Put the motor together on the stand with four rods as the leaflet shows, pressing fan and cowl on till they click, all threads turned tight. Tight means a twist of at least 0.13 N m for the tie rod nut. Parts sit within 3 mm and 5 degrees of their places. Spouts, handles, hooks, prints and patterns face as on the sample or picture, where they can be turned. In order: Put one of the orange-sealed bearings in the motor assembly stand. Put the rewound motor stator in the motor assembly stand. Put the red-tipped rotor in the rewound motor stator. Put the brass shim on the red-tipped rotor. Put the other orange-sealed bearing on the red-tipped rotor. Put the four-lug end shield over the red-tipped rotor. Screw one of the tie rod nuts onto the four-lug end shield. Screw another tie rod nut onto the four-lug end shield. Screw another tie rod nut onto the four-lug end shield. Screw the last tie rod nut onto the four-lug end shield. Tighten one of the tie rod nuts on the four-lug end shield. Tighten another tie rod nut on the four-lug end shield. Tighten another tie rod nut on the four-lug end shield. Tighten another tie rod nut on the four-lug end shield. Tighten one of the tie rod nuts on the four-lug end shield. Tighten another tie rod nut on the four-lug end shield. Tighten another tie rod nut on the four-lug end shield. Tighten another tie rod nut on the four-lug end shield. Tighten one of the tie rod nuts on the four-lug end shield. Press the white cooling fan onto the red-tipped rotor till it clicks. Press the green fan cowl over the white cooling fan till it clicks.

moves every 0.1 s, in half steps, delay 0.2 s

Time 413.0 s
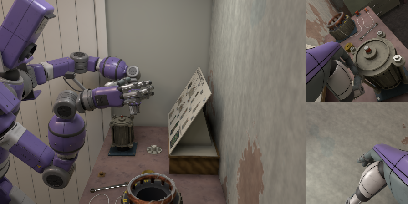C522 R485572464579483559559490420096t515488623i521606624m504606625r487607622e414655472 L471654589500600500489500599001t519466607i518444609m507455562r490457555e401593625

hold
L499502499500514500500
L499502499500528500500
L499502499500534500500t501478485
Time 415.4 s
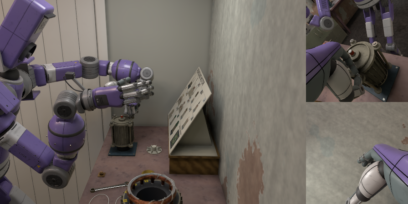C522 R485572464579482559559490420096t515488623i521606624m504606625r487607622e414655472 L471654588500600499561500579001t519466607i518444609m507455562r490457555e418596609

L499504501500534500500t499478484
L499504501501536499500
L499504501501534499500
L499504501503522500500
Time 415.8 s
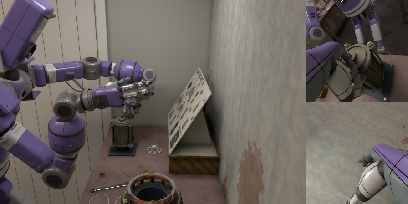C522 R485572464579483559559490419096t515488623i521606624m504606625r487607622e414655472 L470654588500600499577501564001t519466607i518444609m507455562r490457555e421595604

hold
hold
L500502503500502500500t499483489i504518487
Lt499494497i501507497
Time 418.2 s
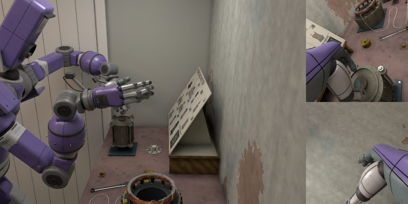C522 R485572464579482559559490420096t515488623i521606624m504606625r487607622e414655472 L457644577500600501433499574010t518471606i518435607m507457574r490459566e380587635

L481500483500422500500
L481500483499418499500
L482500481499416499500
L483508483499420499500
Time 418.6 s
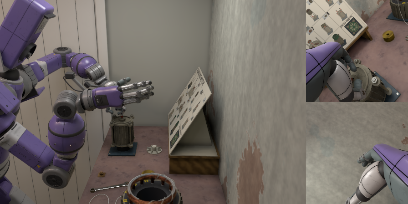C522 R485572464579483559559490420096t515488623i521606624m504606625r487607622e414655472 L452645573499600501404499527010t518471606i518435607m507457574r490459566e379588636

L488518487500438500500
L493530493501466501500
L497534497501488501500e523506489
L499530501e510506493
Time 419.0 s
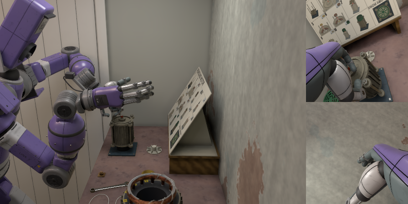C522 R485572464579482559558490419096t515488623i521606624m504606625r487607622e414655472 L448646570501600500404501472010t518471606i518435607m507457574r490459566e391587631

L499522501
hold
hold
hold
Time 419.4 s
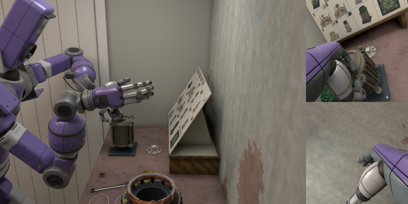C522 R485572464579483559559490420096t515488623i521606624m504606625r487607622e415655472 L448652569500600500406500467010t518471606i518435607m507457574r490459566e394588629

L501502499t500495500i501504500
L501504499500502500500
L501504499500504500500i501504500
L500504500i500504500
L501504501499504499500t500499500i500504500
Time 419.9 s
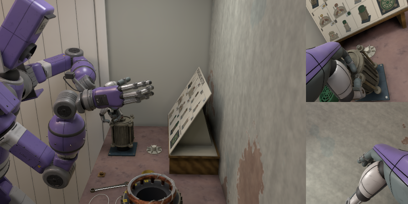C522 R485572464579482559559490420096t515488623i521606624m504606625r487607622e415655472 L448653569500600500405500467006t518468606i518438607m507457574r490459566e395588629

Lt499503500i500504500
L500502500i501505500
Lt500503500
L500502500t501495498i501503498
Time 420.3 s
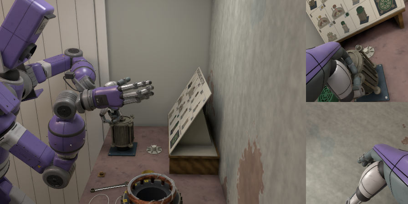C522 R485572464579482559559490420096t515488623i521606624m504606625r487607622e415655472 L448654569501600500405501470003t518467606i518442608m507457574r490459566e394589630

Lt502486494i502510493m500500497r500500498
Lt502478489i503517487r500500497
L499500499500506500500t502478487i503520485m500500497
L501500499500524500500t503477486i503521484m500500497r500500497
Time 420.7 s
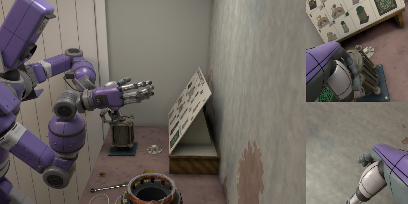C522 R485572464579483559559490420096t515488623i521606624m504606625r487607622e415655472 L448654569501600500405500470002t518467606i520444608m507457574r490459565e394589630

L501502499500544500500m500500497r500500497
L501502499500566500500m500500497
L501502499501582501500i505522483m500500497r500499497e441500525
L501504499501588501500
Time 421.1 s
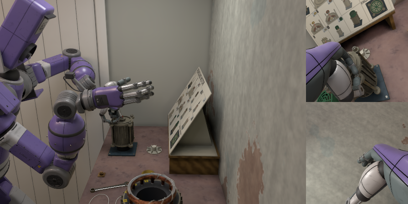C522 R485572464579482559559490420096t515488623i521606624m504606625r487607622e415655472 L448654569500600500401500486001t518466606i519443608m507457569r490459561e389590632

L501504499500582500500m500500497r500499497
L501502499499570499500
L501502499499554499500
L501502499499542499500m500499498r500499499
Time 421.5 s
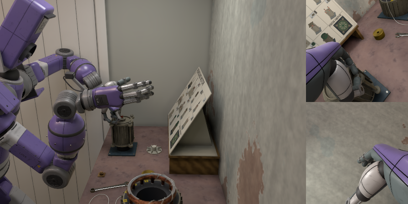C522 R485572464579482559559490420096t515488623i521606624m504606625r487607622e414655472 L448654569499600500411499545001t518466607i519443608m507456566r490458558e379590636

L501502499500536500500
L501502499500534500500
L501502499500534500500e514494495
L501502499500534500500
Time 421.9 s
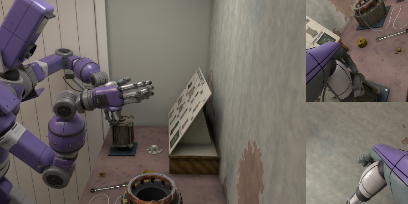C522 R485572464579483559559490420096t515488623i521606624m504606625r487607622e414655472 L449654569500600500431500572001t518466607i519443609m507456563r490457556e379590636

L501502499501534499500
L501502499500534500500
L501502499500534500500
L501502499500534500500
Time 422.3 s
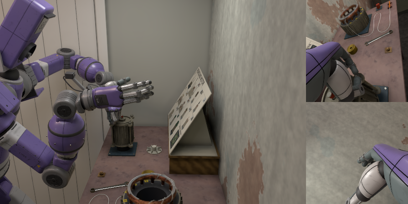C522 R485572464579482559559490419096t515488623i521606624m504606625r487607622e414655472 L449654568500600500451500587001t518466607i519443609m507455563r490457556e382590635

L501502499500534500500
L501502499500532500500
L501502499500532500500
L501502499500534500500e524494488
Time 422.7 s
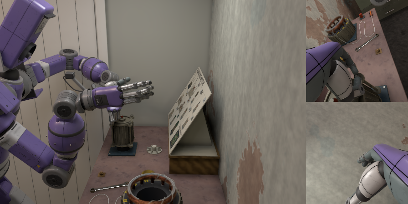C522 R485572464579482559559490419096t515488623i521606624m504606625r487607622e414655472 L449654568500600500475500597001t518466607i519443609m507455563r490457556e386591633

L501502499500530500500
L501502499500518500500
hold
hold
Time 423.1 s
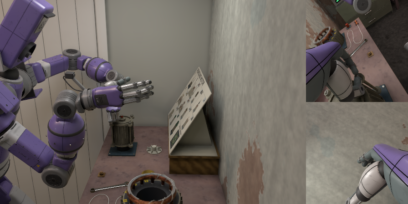C522 R485571464579482559558490419096t515488623i521606624m504606625r487607622e414655472 L448654568500600499498501600001t519466607i519443609m507455563r490457556e391590631

L501502499501514501500t501477485i505522482
L501502499501528501500
L501502499500534500500
L501502499500534500500
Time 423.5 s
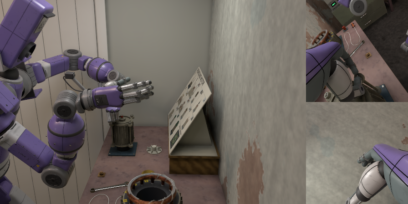C522 R485572464579482559559490420096t515488623i521606624m504606625r487607622e414655472 L448654568500600499505501600001t518466607i519444609m507455563r490457556e393591630

L501502499500534500500
L501502499500532500500
L501502499500520500500
hold
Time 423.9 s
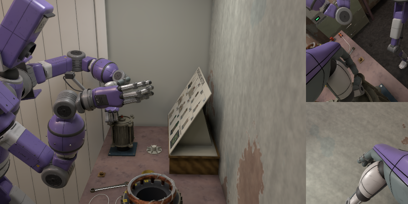C522 R485572464579482559559490419096t515488623i521606624m504606625r487607622e414655472 L448654568500600499529501596001t518466607i519443609m507455563r490457556e398591627

L501502499501502499500
hold
hold
hold
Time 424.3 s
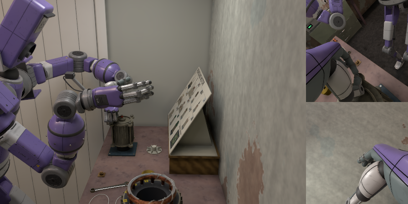C522 R485572464579482559559490420096t515488623i521606624m504606625r487607622e414655472 L448654568500600499538500592001t518466607i519443609m507455563r490457556e400592626

hold
hold
L501502499501512501500
L501502499501528501500e523496484
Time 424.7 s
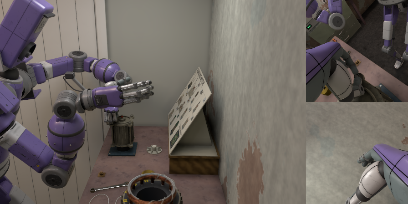C522 R485572464579482559559490420096t515488623i521606624m504606625r487607622e414655472 L448654568501600500539500592001t518466607i519443609m507455563r490457556e400592626

L501502499500534500500
L501502499500534500500
L501502499500534500500
L500502500500532500500
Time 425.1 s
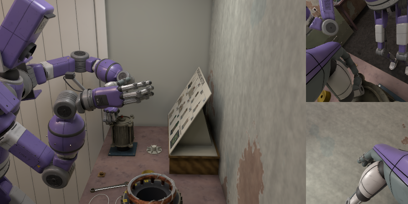C522 R485572464579483559559490419096t515488623i521606624m504606625r487607622e414655472 L448654568500600500553500585001t518466607i519443609m507455563r490457556e403591623

L501502499500520500500
hold
hold
hold
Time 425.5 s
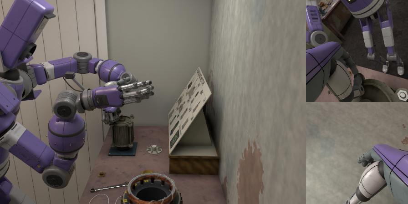C522 R485572464579482559559490419096t515488623i521606624m504606625r487607622e414655472 L448654568500600499570501572001t518466607i519443609m507455563r490457556e407592620

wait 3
L501502499503514500500e512492489
L500502500503528500500
L500502500500534500500
L500502500500534500500
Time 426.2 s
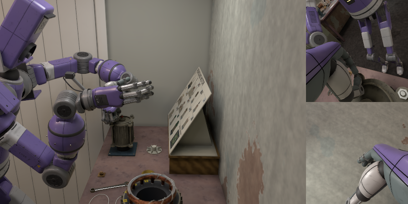C522 R485572464579483559559490420096t515488623i521606624m504606625r487607622e414655472 L448654568500600499573500569001t518466607i519443609m507455563r490457556e408591619

L500502500500534500500
L500502500500532500500
L501502499500522500500
hold
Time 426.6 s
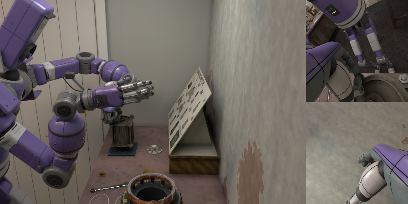C522 R485572464579482559559490419096t515488623i521606624m504606625r487607622e415655472 L448654568500600499587500548001t518466607i519443609m507455563r490457556e412592615

hold
hold
hold
Lt500485491i503516489
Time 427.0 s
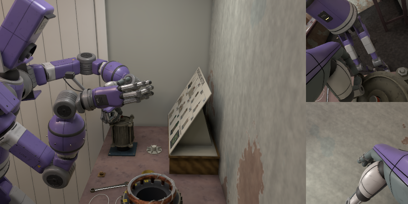C522 R485572464579482559559490420096t515488623i521606624m504606625r487607622e415655472 L448654568500600499592500540001t518466607i519443609m507455563r490457556e414592614

L500500500t500496498i501504498
L501496499t500501500i500499500
L501494499503496500500t500502500e497488500
L501496499503478500500t500503500i499497500e493492507
L501498501500458500500t500503500i499497500
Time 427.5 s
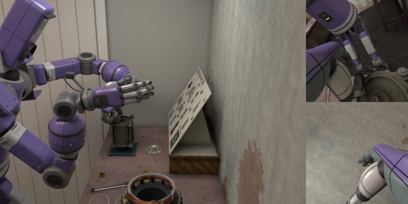C522 R485572464579483559559490419096t515488623i521606624m504606625r487607622e415655472 L448653567500600499592500540002t518466607i519443609m507455563r490457556e414592614

L500502503499432501500t500504500i499493499m500501504r500502504
L501500501500414500500t499502500i499495499m500501507r500501505e443498551
L501500501500404500500m500502507r500501505
L504498502499402499500m500500506r500501505e426494553
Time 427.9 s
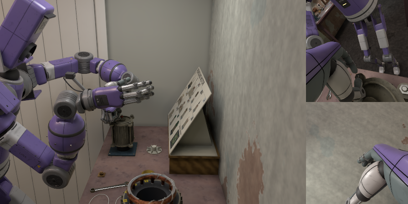C522 R485572464579483559559490420096t515488623i521606624m504606625r487607622e414655472 L448653567500600500570500571008t518470607i518438608m507456565r490458558e409591618

L503500503499402499500m500500504r500501505
L501500501499404499500
L500502503497402500500m499499502
L500498503499404499500e434488529
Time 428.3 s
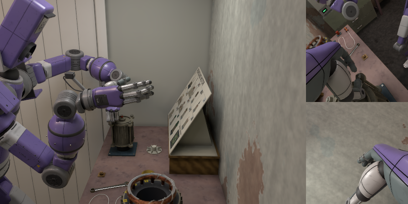C522 R485572464579482559559490420096t515488623i521606624m504606625r487607622e414655472 L449653568500600501505499600009t517470607i518436608m507457573r490460565e395590629

L499498501500412500500
L500498500497418500500
L500500500497428500500
L499500501500438500500e487510504
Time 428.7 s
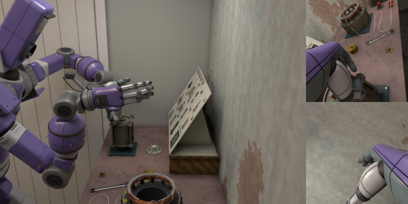C522 R485572464579482559559490420096t515488623i521606624m504606625r487607622e414655472 L449653568500600501442500581009t517470607i517435608m506456574r490459566e382589635

L500500503500458500500
L501500501
hold
hold
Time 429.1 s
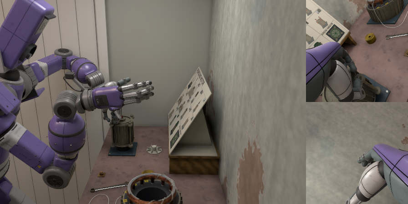C522 R485572464579483559559490420096t515488623i521606624m504606625r487607622e415655472 L449653569500600500415500553009t517470607i517435608m506456574r490459566e378590636

L500504500
L500508500500502500500
L500510500500504500500
L500510500
